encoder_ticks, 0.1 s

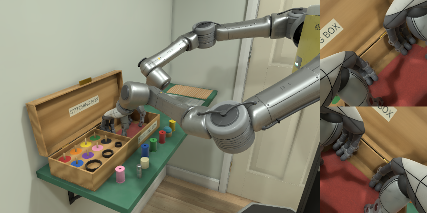R joints 80 24 -91 62 -126 55 -102, 742 -18 22, -1 0 -100, 99 -11 -1, 37, tips 14 24 134, 25 77 135, 7 78 135, -11 77 132. L joints 51 27 -51 74 40 -57 26, 777 100 23, -2 0 -100, -91 42 2, 36, tips 14 -25 134, 25 -77 136, 7 -77 136, -11 -78 132. Torso joints 740. Base. Camera 490 875 498, 14 -91 -39, -99 -17 3
2956,2324,1009,2750,618,2673,887,37,14,24,134,25,77,135,7,78,135,-11,77,132,2626,2350,1465,2892,2503,1400,2348,36,14,-25,134,25,-77,136,7,-77,136,-11,-78,132,740,0,0,2048

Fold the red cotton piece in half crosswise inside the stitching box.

2955,2322,1009,2743,623,2673,881,38,14,24,134,25,79,136,7,79,136,-11,76,132,2627,2347,1463,2886,2503,1400,2347,36,14,-25,135,25,-77,136,7,-75,136,-11,-76,132,740,0,0,2048
